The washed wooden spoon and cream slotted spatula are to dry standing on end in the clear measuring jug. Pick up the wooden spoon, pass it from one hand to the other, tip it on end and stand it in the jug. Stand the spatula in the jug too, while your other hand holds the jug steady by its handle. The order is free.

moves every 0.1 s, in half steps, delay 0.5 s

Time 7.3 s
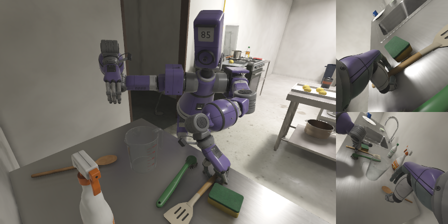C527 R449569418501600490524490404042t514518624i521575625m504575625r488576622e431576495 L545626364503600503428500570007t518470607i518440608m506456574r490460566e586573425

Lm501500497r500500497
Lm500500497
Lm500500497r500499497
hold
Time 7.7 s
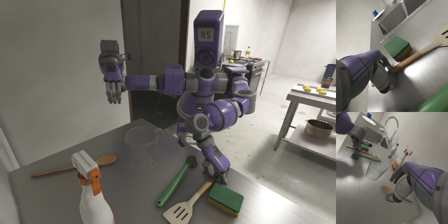C527 R449569418501600490524490404042t514518624i521575625m504575625r488576622e431576495 L545626364503600503428500570003t518467605i520441606m506456570r490460562e586573425

Lm500499497
Lr499499499
hold
hold
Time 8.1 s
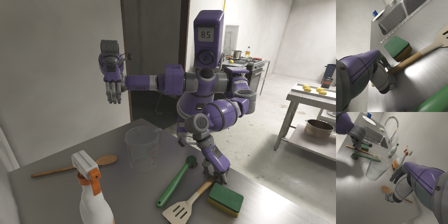C527 R449569418501600490524490404042t514518624i521575625m504575625r488576622e431576495 L545626364503600503429501570003t517467606i518441607m506456566r490460559e586573425

L500498500r500499499
L500492500
L500474500
L500456500500502500500
R502500499501498502500 L498434501500504500500
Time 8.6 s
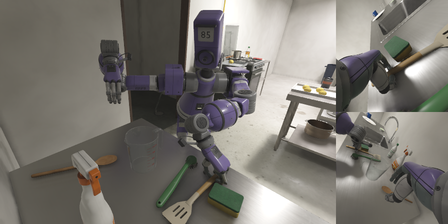C527 R449569418501600490524490404042t514518624i521575625m504575625r488576622e431576495 L545626364503600503429501570003t517467606i518441607m506455563r490458557e586573425

R504502499501494502500t501503500i500498500m500498500r500497500 L494420500497506499500
R509504496502490506500t501506500i500496500m500496500r500495500 L481408501495514498500
R512506493503484507500m500496500r500495500 L471404503491524495500
R516508491504478509500t500505500i500496500m500496500r500495500 L465406505489530494500
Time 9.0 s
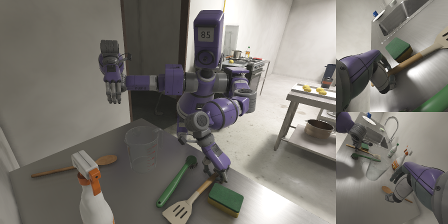C527 R449569418501600490524490404042t514518624i521575625m504575625r488576622e431576495 L545623364503600503429500570003t517467606i518441607m506455563r490457556e586572425

R520510490504474509500i500496500m500496500 L461408505489534494500
R520510490502472510500i500499500m500499500 L459410506486536493500t503482490
R519510493501472508500t501513497i500493499m500497499 L459412506484536493500
R519510493500472506500t500501500i500499500m500500501 L460414507482534492500
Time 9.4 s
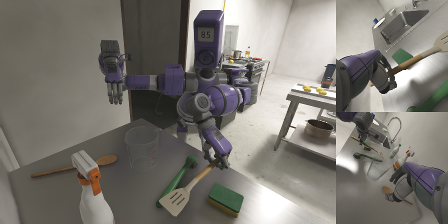C527 R451570417499600492530492405036t515522624i521573625m504573625r488572622e431575495 L542606364505600500434503575004t517467606i518441607m506455563r490457556e586563426

R520510492500472504500t501510498i500494499m500497500 L460418507482534492500
R519510493498472505500t499494502i500502501m500500501 L459424506482534492500
R519512493497472503500 L459426506480534493500
R517512495494472502500t499493501 L460430507477532492500
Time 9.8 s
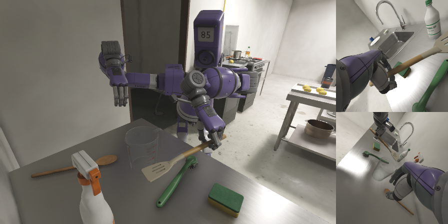C527 R454572415493600493548497412029t515525624i521569625m504569625r488569622e431570494 L535586365509599489456514588003t518467606i518441607m506455563r490457556e585552429

R517512495494472500500 L462432509477532492500
R516512496494472500500 L464438508479530491500
R517512495491472499500 L465440505477530490500
R516512498490472497500 L464444506475530491500
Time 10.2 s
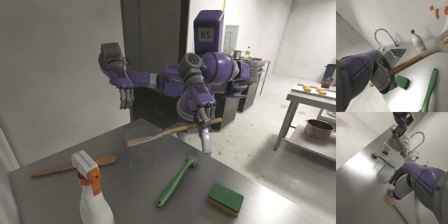C527 R458574414491599491565499424021t515531624i521566625m504568625r488569622e431567494 L526570365511596474480528594003t518467606i518441607m506455563r490457556e584544433

R516514498490472497500 L466446507475530491500
R516512496488474498500 L466452507477528490500
R516514498488474498500 L468454506476528488500
R514514499486474497500 L466458507473528487500
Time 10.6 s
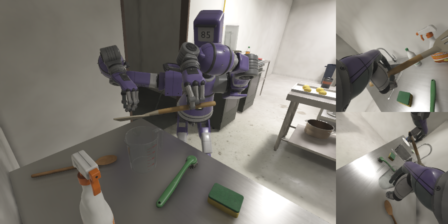C527 R462576412492598485579497439027t515526624i521568626m504568626r488569622e431567493 L518555366509590457503543590003t518467606i518441607m506455563r490457556e585537436

R513514499485474495500 L468460506474528489500e510496498
R513514499483472496500 L468464506473528487500
R514516499483474496500 L472468505475526486500
R513516501483474496500 L470470506475524486500
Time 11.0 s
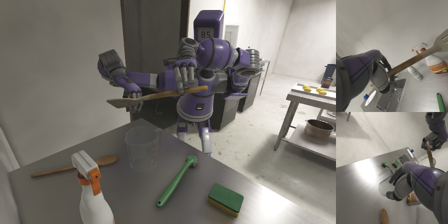C527 R466579411497597476589492456027t515526624i521568626m504568626r488569622e431568493 L511544367505580440525557578003t518467606i518441607m506455563r490457556e586534438

R513514501481474497500 L473472507475524486500
R513514499479476496500 L473476507474526484500
R513516499479476496500 L472478505474526483500
R512516502479476496500 L472482505474524484500e506516489
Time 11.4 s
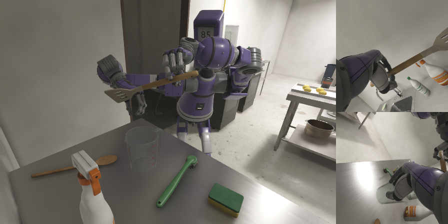C527 R469582411505593465596485476027t515526624i521568626m504568626r488569622e431572494 L503535368499566425546567559003t518467606i518441607m506455563r490457556e588532438

R512516502477474496500 L472484505474524484500e507522484
R512518502477474496500 L474488504474524483500
R512518502475476497500 L475488503473522481500
R512518504475476497500 L476490505475522480500
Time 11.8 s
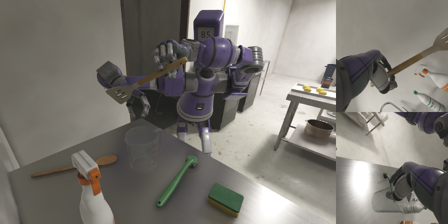C527 R472585410515587454598481496027t515526624i521568626m504568626r488569622e431577495 L497529369492552415562569536003t518467606i518441607m506455563r490457556e589531438

R512518504475476497500 L476492505475524480500
R510518503473476498500e502520506 L477496503477524479500e501512493
R512518502471478499500 L477498503477522479500e500512494
R510518503471478499500 L476498505477522479500e494500500
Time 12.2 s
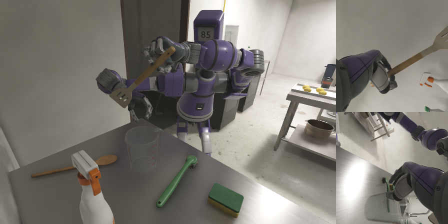C527 R475588410527578444596479518027t515526624i521568626m504568626r488569622e431582495 L491525370482537409575565511003t518467606i518441607m506455563r490457556e590534436

R510516503471478499500 L478500504476522477500
R510518503470478499500 L480502504478522477500
R510518503468478500500 L479504502478520477500
R510520503468478500500 L477506503477520475500
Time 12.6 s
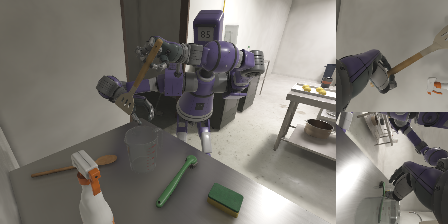C527 R478591411539566435591483538027t515526624i521568626m504568626r488569622e432587496 L486524371472524407584552487003t518467606i518441607m506455563r490457556e590534436

R509518501470480499500 L478506504480520476500
R510518503470482499500 L481506506481520475500
R510516503470484501500 L484508502482518477500e470496516
R507514501477488503500e514534492 L488506503486512482500e479504506
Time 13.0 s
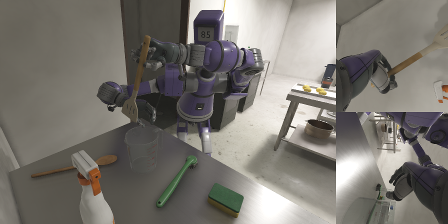C527 R481594411550550430583493555027t515526624i521568626m504568626r488569622e433593497 L481523371460513409588533466003t518467606i518441607m506455563r490457556e589533437

R504510500486492501500e513530488 L492506501491508488500t502482489i503516492e486506501
R503504501494496500500e508516493
hold
hold
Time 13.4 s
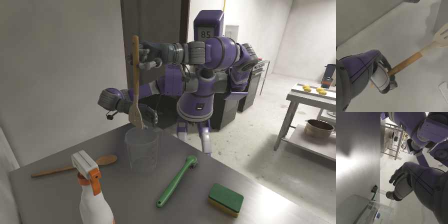C527 R483597411560534428575507566027t515526624i521568626m504568626r488569622e435600496 L476525372449508414586511450004t518467606i518441607m506455563r490457556e583529442

R500500500
R501500497
R507502491
R515506483
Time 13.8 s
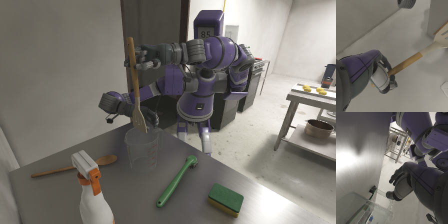C527 R484599411564527428571514569027t515526624i521568626m504568626r488569622e437606495 L474525373445507417584502445003t518467606i519441607m506455563r490457556e579530442

R527512470500502500500
R536516460500504500500
R539514457500504500500
R536514462
